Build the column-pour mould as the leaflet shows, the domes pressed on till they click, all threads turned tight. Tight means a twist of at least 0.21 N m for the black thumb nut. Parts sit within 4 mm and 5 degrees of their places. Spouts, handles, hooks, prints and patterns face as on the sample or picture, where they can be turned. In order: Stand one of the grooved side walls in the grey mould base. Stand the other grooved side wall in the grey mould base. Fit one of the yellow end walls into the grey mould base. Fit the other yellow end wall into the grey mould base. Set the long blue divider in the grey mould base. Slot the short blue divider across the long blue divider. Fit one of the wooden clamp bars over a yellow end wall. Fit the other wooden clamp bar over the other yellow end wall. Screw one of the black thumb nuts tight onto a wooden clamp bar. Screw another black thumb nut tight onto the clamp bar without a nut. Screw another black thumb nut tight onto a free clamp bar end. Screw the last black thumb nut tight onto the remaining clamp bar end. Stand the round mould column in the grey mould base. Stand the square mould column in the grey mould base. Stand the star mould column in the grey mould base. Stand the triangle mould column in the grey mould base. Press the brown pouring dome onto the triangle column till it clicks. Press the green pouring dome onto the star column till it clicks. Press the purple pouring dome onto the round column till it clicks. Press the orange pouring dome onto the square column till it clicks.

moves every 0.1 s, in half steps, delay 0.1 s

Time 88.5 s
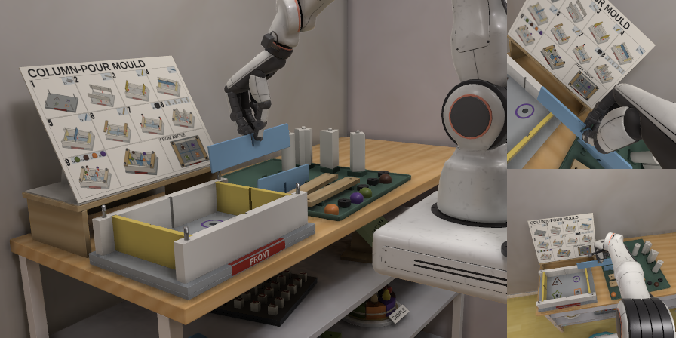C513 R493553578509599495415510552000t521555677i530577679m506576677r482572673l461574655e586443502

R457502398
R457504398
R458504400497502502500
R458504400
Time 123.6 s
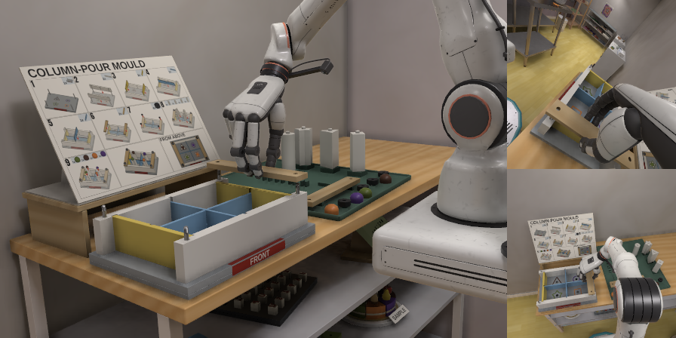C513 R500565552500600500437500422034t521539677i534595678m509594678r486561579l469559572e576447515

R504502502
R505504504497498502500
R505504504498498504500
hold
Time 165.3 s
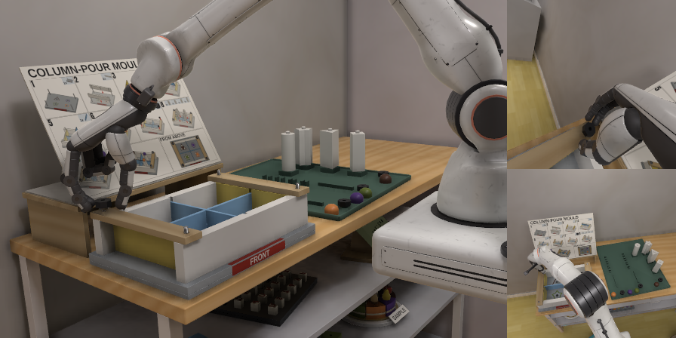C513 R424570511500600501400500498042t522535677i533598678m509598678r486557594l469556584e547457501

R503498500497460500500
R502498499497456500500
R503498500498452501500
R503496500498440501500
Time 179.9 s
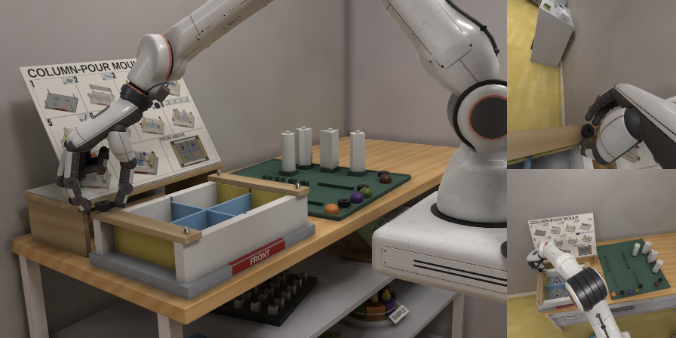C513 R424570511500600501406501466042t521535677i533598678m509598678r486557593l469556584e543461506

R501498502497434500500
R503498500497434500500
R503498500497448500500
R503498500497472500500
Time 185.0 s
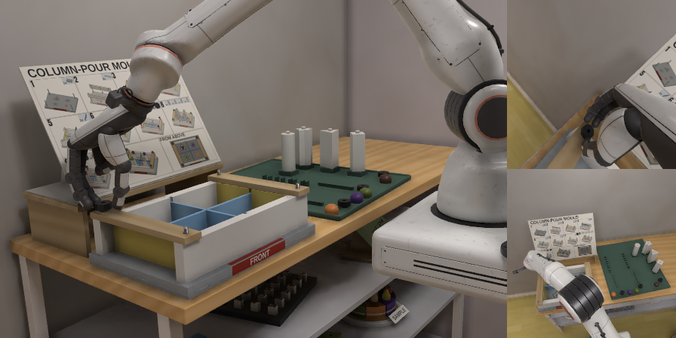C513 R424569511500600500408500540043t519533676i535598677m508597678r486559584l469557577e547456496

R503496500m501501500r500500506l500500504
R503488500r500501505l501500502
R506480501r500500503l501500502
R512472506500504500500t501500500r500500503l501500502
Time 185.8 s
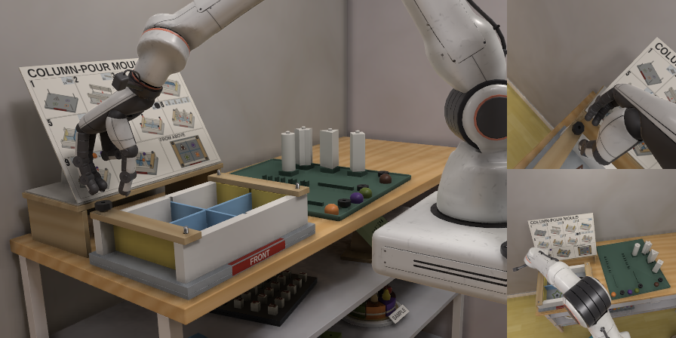C513 R430561516500600500411500546042t521535677i534598678m509598678r486557594l469557583e555452497

R572482557500522500500
R582492567500524500500
R588498572500526497500l500500501
R592500577500526497500
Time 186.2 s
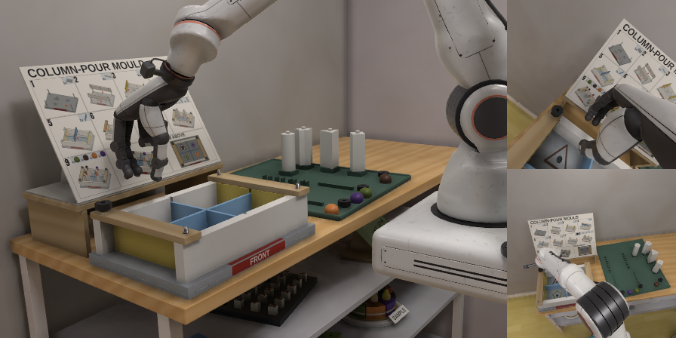C513 R446559530499600499421500561042t521535677i534598678m509598678r486557594l470556584e567447498

R589500574500526497500
R592502574500526497500
R592502574502526499500
R592502574502528499500
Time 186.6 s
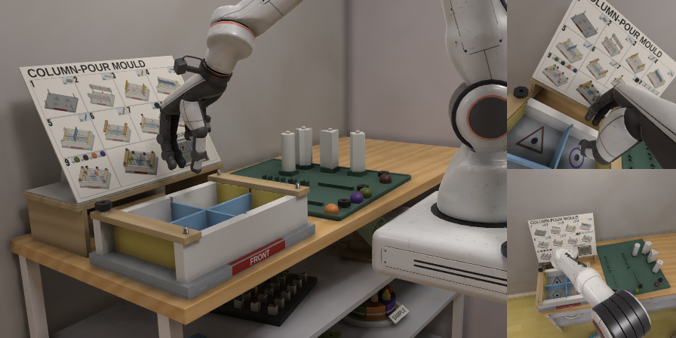C513 R465559546499600499434500575042t521535677i534598678m509598678r486557594l470556585e578444498

R589500574500528497500
R590500576502526496500
R590502576502526496500
R590502576502528499500
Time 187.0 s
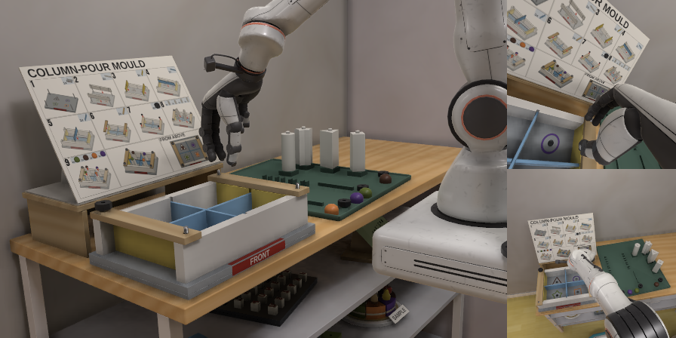C513 R484560562499600499450500587042t521535677i534598678m509598678r486557594l470556585e586443497

R589500574502528499500
R589500574500526497500
R590502576502526496500
R590502576502528496500
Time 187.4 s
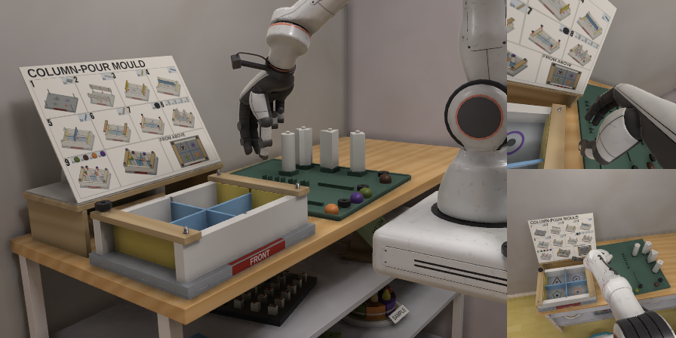C513 R503560578499600499468501595042t521535677i534598678m509598678r486557594l470556585e591442496

R589500574502528499500
R589500574502526499500
R592500574503528498500
R589500574502528496500
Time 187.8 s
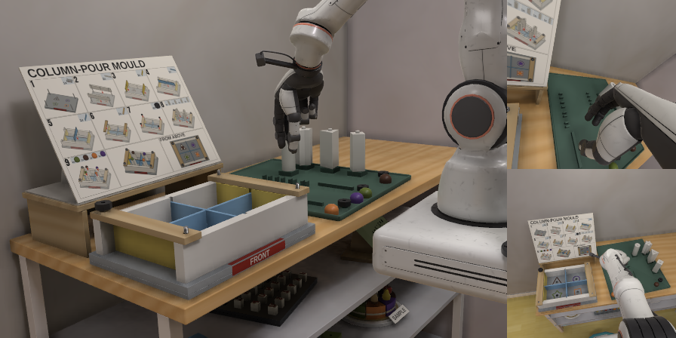C513 R522560594499600499488501599042t521535677i534598678m509598678r486557594l470556585e592442497

R590502576502528496500
R589502574502526499500
R590500576502526499500
R590500576502526496500
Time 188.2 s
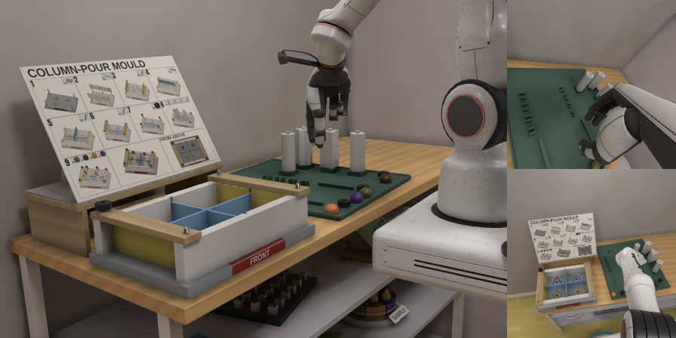C513 R541561609499600499507501600042t521535677i534598678m509598678r486557594l470556585e590443501

R590500576502528496500
R590500576503528498500
R590500576503528498500
R587500573503528498500
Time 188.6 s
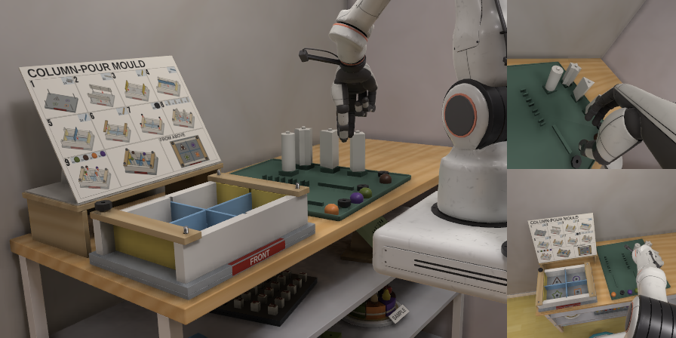C513 R560561626499600499527501596042t521535677i534598678m509598678r486557594l470556585e589444510

R585502572502526499500
R583508569500524497500
R573516561502522496500
R558526550503518498500
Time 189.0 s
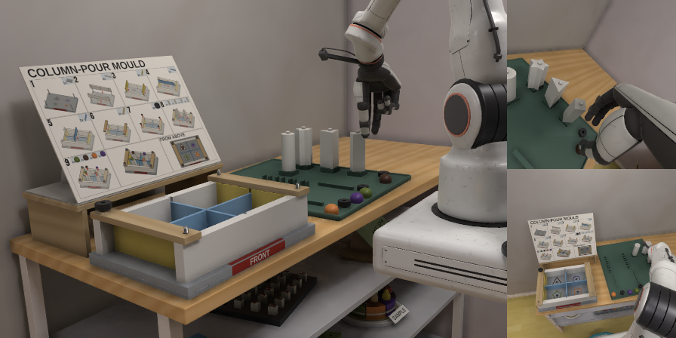C513 R577563640499600499544502590042t521535677i534598678m509598678r486557594l470556585e589447521

R547538538503514498500
R531552527503510498500
R519562516502506499500
R507564507
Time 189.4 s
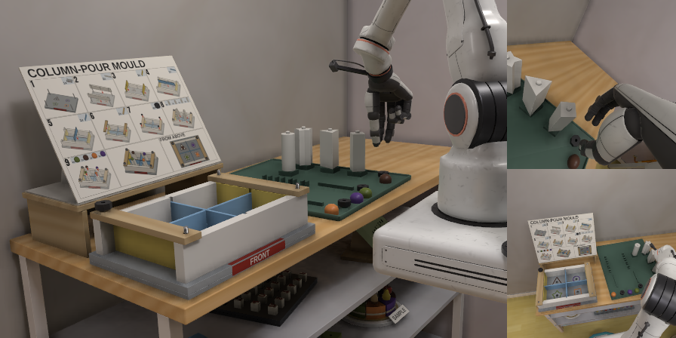C513 R585574646499600499551501586042t521535677i534598678m509598678r486557594l470556585e589451531

R501560502
R499550498
R499540498
R499524498
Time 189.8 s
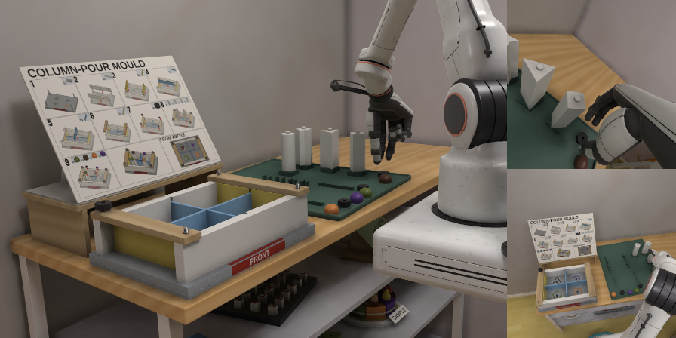C513 R585585647499600499551501586042t521535677i534598678m509598678r486557594l470556585e587455537

R500514497
hold
hold
hold
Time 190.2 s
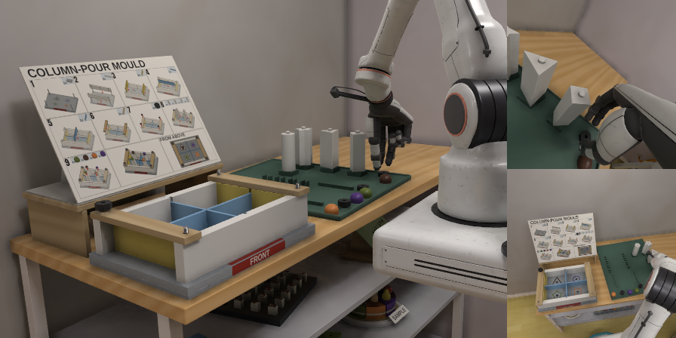C513 R585587647500600500551501586042t521535677i534598678m509598678r486557594l470556585e587455538

hold
hold
R499498498
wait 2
R501500494502508499500t500502500i500497500m500498500
R503502493502516499500t500505499i500497499l501500499
R506506491500522500500t501513497i499493498m500494498r500501497l501500497
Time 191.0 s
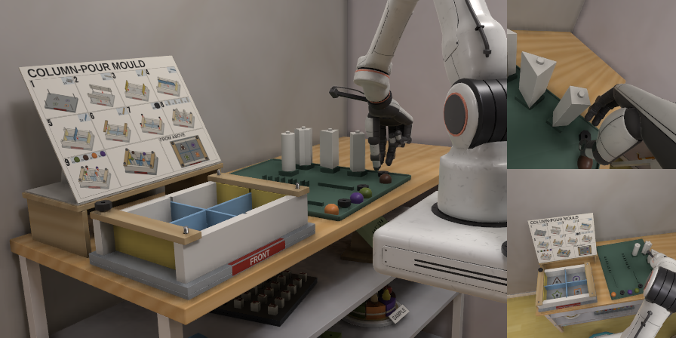C513 R585587646500600500556500583039t521536677i534596678m509597678r486557594l470556585e586456539

R509508491500528500500t500501500i500499500m500499500r500501500l501500500
R509512489500526500500i500501501r500500501l500500501
R506514491499518498500
R502518496499510498500i500501500
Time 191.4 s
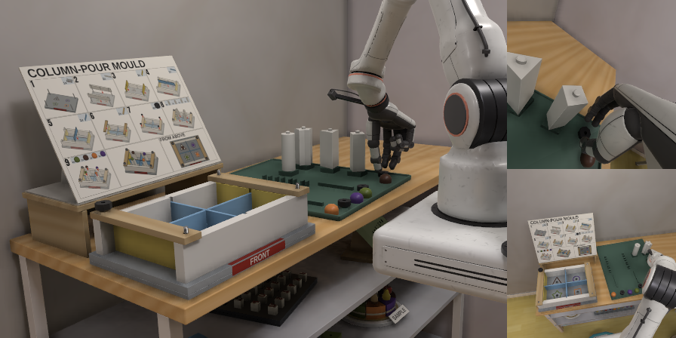C513 R587590645500600500570500572036t521538677i533595678m509595678r486557594l470556585e585457541

R500522497500504500500
R500520497
R500512497
hold
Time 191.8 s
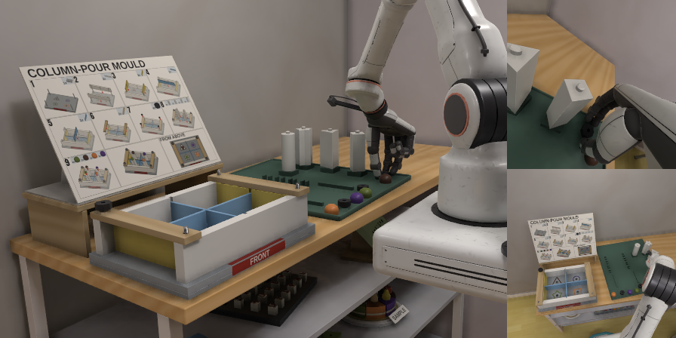C513 R587594645500600500571500571037t521538677i533595678m509595678r486557594l470556585e584459543

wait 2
Rt500505500i500495500m500495500
hold
Rt500505500i500495500m500495500
R502502499t500506500i500495500m500495500
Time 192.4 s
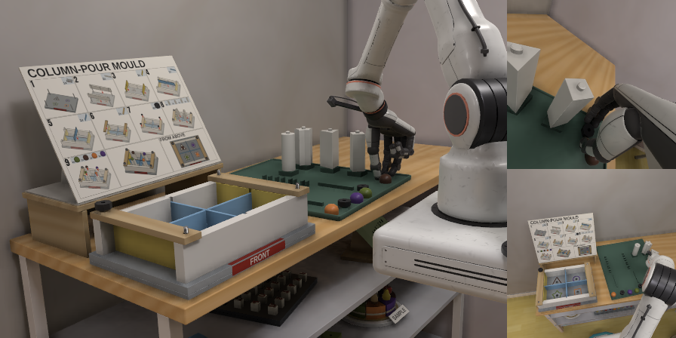C513 R586594644500600500571500571030t521539677i533591678m509591678r486557594l470556585e584459543

Rt500506500i500495500m500495500
Rt500507499i500495500m500495500
Rt500505499i500495500m500495500
Rt501509498i500498499m500498499
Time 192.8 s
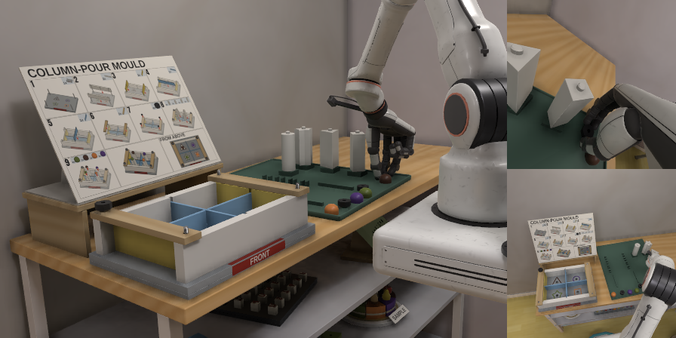C513 R586594644499600500571500571025t521540678i534586678m509586678r486557594l470556585e584459543

Rt502520495i499494498m499494497r500501497l500500497
Rt503530491i498490496m499490495r500500496l501500496
R502498499t503532490i498487496m499489495r500500496
R502490499i497486495m500488495r500500496l501501496
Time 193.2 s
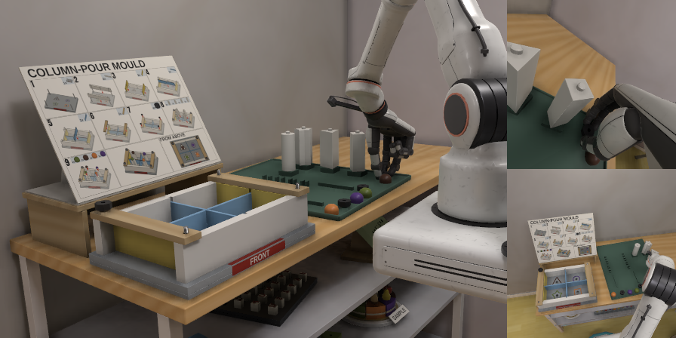C513 R586594644500600500571500571020t521544677i534586678m508585678r486557590l470556581e584459543

R502478499t503528491i497485495r499500496
R500462497r499500496l501501497
R498448497r500501496l500501497
R495438493500498500500
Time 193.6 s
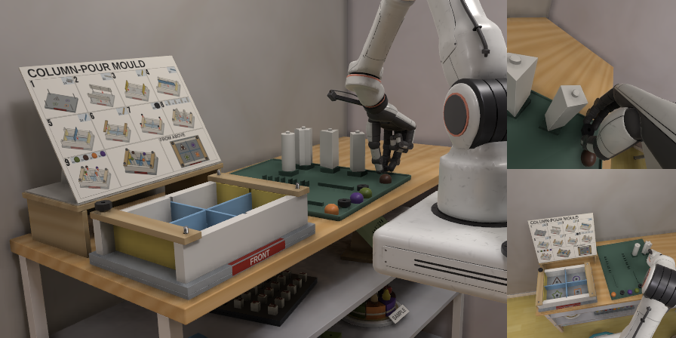C513 R587587644500600500571500571020t521545677i534586678m509585677r486557586l470557577e585456540

R487430489500494500500r500501496l500501497
R477426482500490500500
R464428477498486501500r499501497l500501497
R451430469498482501500
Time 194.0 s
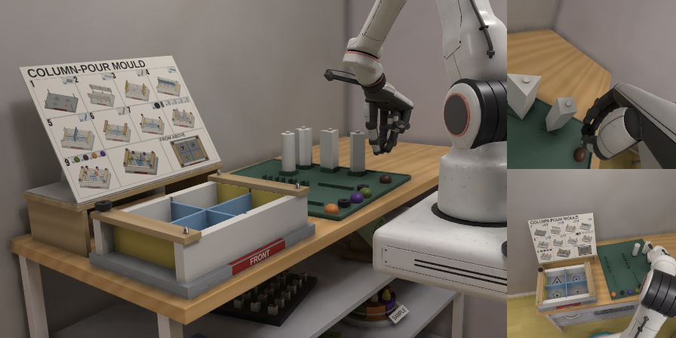C513 R582572641500600501566500575020t521545677i534586678m509585677r486558582l469558574e586451529

R439440460499478498500r500502498l500501498
R429452452499472498500
R419462447498468501500
R415470445498466501500r499502499
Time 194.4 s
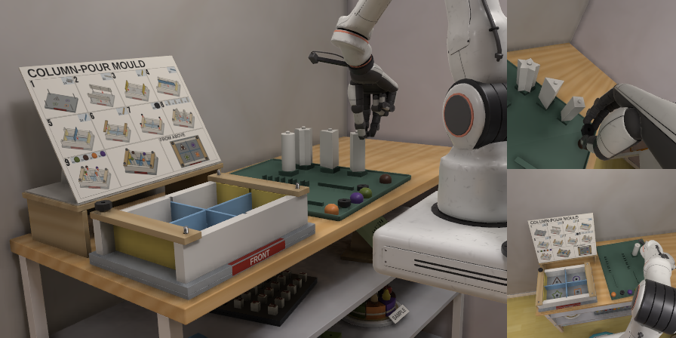C513 R567561632501600501550499587020t521545677i534586678m509585677r486560580l469559572e587446516

R412482445498466501500
R411492443498466504500
R409498442497466502500
R409502442498464501500
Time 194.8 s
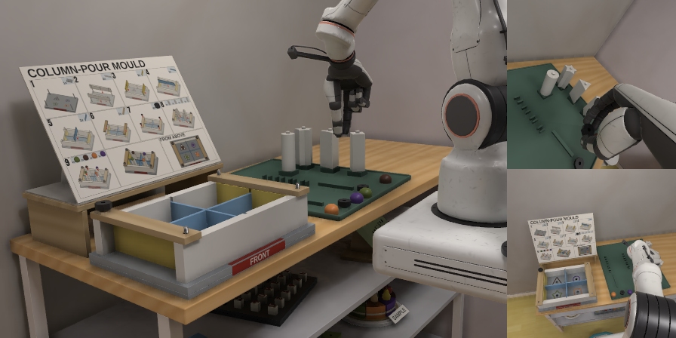C513 R548558620501600501526499596020t521545677i534586678m509585677r485561580l469559572e587444507

R407506441500464503500
R406508440498464504500
R408506443497464502500
R408506443498464501500
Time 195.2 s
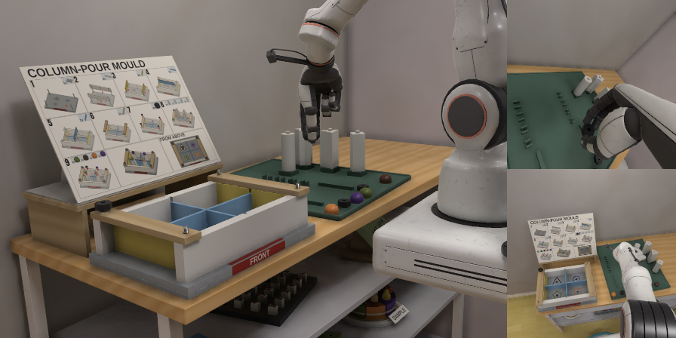C513 R528559608501600501500499600020t521545677i534586678m509585677r485561580l469559572e587443503

R407508441500464503500
R407508441498464504500
R407508441497462502500
R407506441498464501500
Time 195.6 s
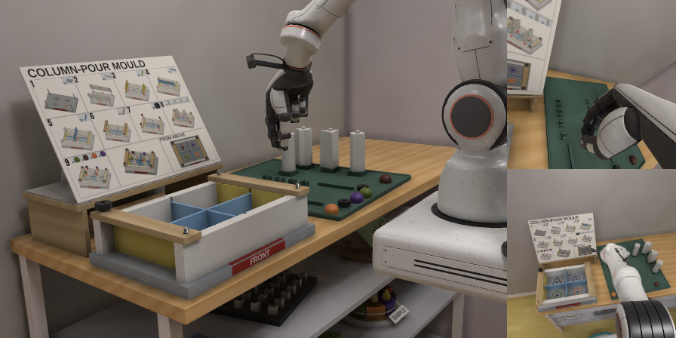C513 R508561595501600501473500596020t521545677i534586678m509585677r485561580l469559572e585443503

R407506441500464503500
R408506443498464504500i497484494
R412508445497466502500
R420508449497468502500
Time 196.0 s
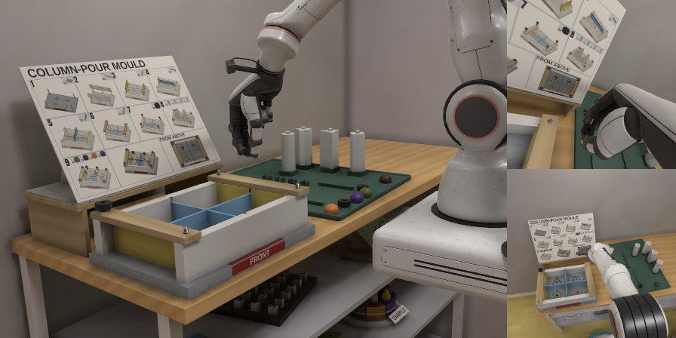C513 R488562583501600501450500586020t521544677i534586678m509585677r485561580l469559572e580444504

R433506457500474503500
R447504467500480503500
R460504475498484504500
R474504484498490504500
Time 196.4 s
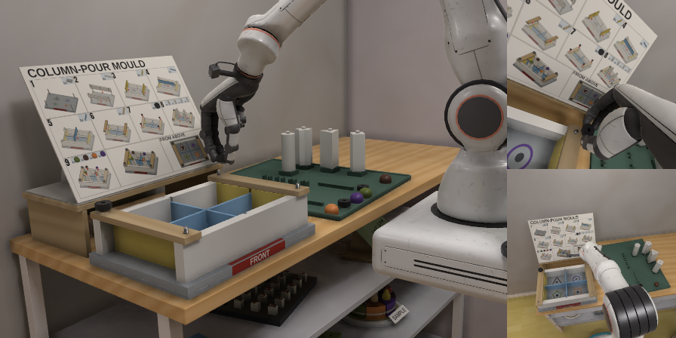C513 R476564575501600501436500577020t521544677i534586678m509585677r485561580l469559572e575445505

R489502491500494503500
R497500495
R502500499
R503500500498500501500
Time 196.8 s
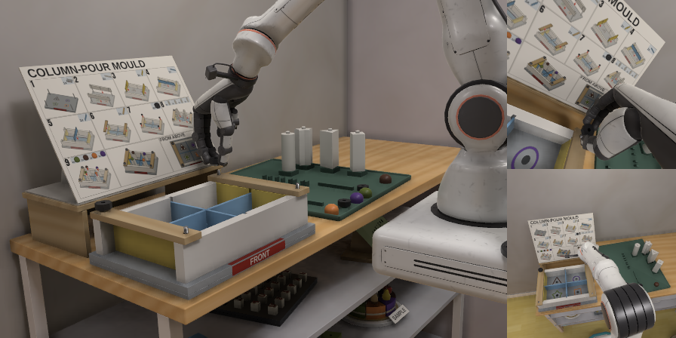C513 R474564574500600501434500575020t521544677i534586678m509585677r485561580l469559572e575446505

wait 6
R503498500
hold
hold
hold
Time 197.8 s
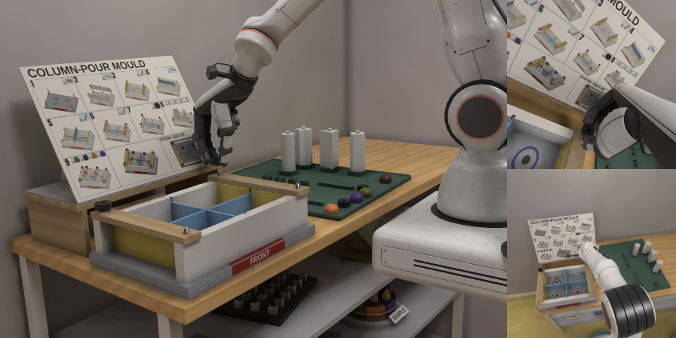C513 R474564574500600500434500575020t521544677i534586678m509585677r485561580l469559572e575446506

R504502499
R508506497t505528491i496484494
R509508499
R509508499499500498500
hold
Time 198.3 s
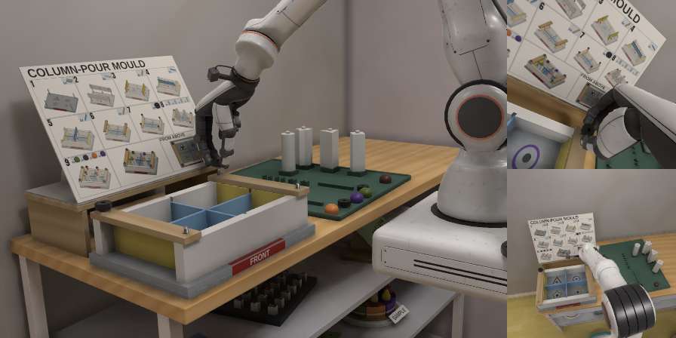C513 R475566574500600500434500575020t522544677i534586678m509585677r485561580l469559572e575446506

hold
hold
R502500499501500502500
R503502500
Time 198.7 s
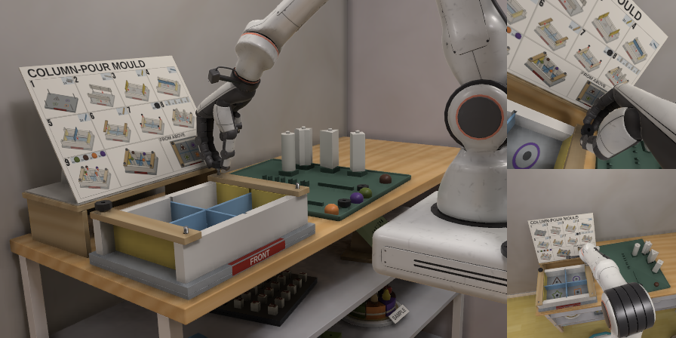C513 R475566574500600499434501575020t522544677i534586678m509584677r485561580l469559572e575446506

R503506500500500503500t502528491i497483494
R503506500
R502506499
R503504500
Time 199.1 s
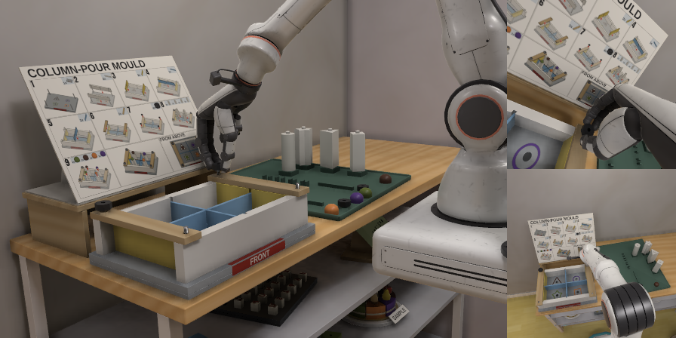C513 R475568574499600499434500575020t522544677i534586678m509584677r485561580l469559572e574446506

hold
hold
hold
R503502500502500499500
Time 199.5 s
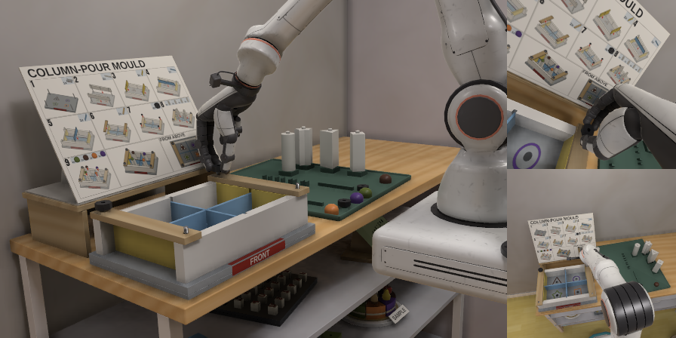C513 R475568574499600499434500575020t522544677i534586678m509584677r485561580l469559572e574446506

R503506500502502499500
R503508500500518497500
R503508500499536498500
R503506500500546500500
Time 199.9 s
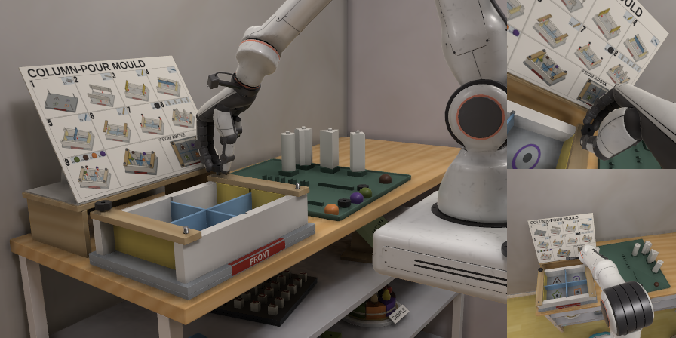C513 R475569574500600500441500581020t521544677i534586678m509584677r485561580l469559572e572446506

R503506500500556500500
R504506502500564497500
R504506502500570497500
R503508500499570498500
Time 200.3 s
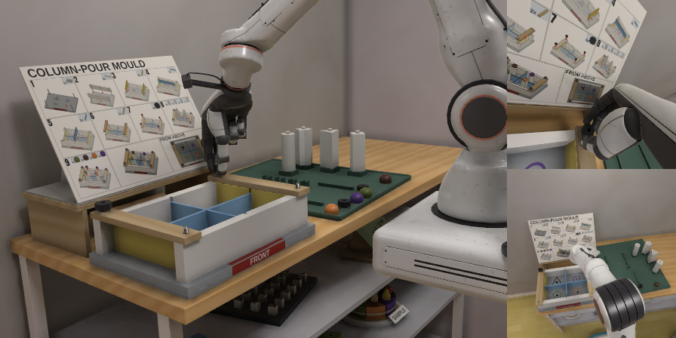C513 R475569574499600500480500598020t521544677i534586678m509584677r485561580l469559572e565449506

R503508500499570498500
R504508502500570497500
R504508502500570497500
R504508499499572498500
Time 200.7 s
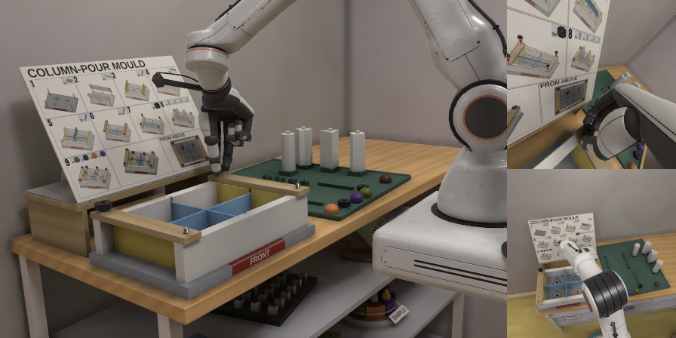C513 R475569574499600501532500595020t520543677i534585678m509584677r485561580l469559572e553455509

R506508501497570500500
R506508501499568498500
R504508499498544497500
hold
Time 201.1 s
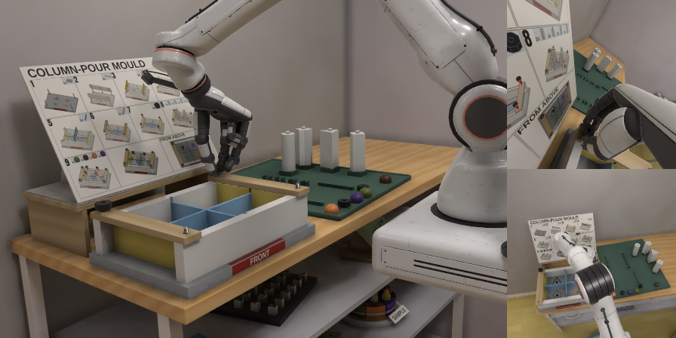C513 R475569574499600501573500568020t520544677i534585678m509584677r485561580l469559572e543463513

R506508501
R506508501500502500500
hold
hold
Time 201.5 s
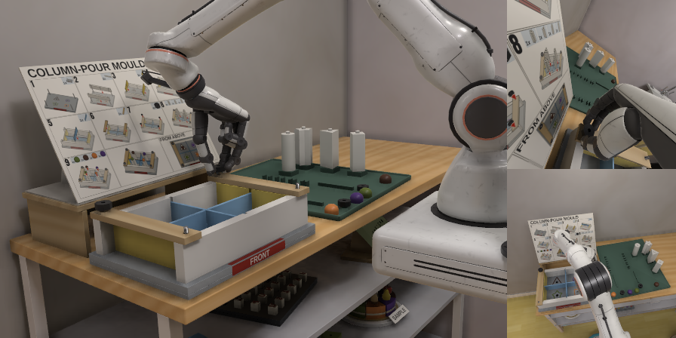C513 R475569574500600501576500565020t520543677i534585678m509584677r485561580l469559572e542463513

R504498499502500496500t504523493i497487496m500492497
R503490505506500491500t501509498i499495499m500497499
R504492534t500499500i500501500m500501500
R512492562503500498500
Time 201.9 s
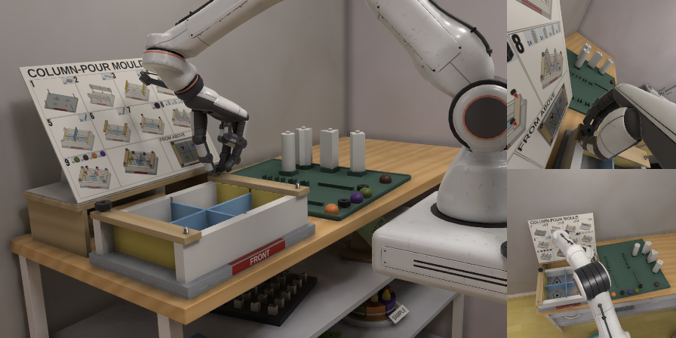C513 R475568574504600503575496565022t519542677i533585678m509584678r485561580l469559572e540465514

R536494568t503502499i501505500m500502499
R560500543t501508498i500504500m500503500
R567498497t497505498i500506500m500506500r500499501l500499501
R553498460t496495499i500510501m500511501r500496504l501498505
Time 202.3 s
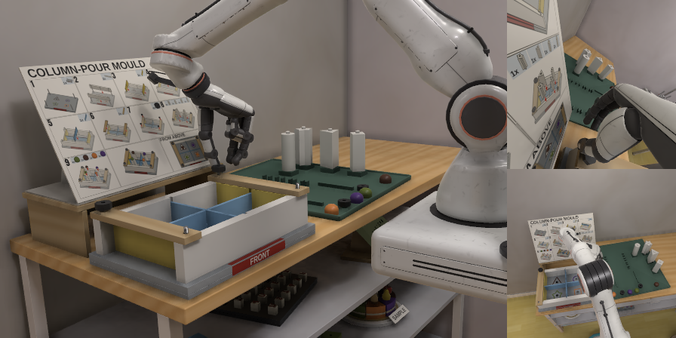C513 R483568585504600503576495565027t522539677i534588678m509587677r485561580l469559572e546461516

R513498442t500495500m500510501r500497509l500498504
R478500442i500506500r500500507l501498508
R451500469t502497501r500499505l501499505
R441500503t502497501m500501500r500500503l501500504
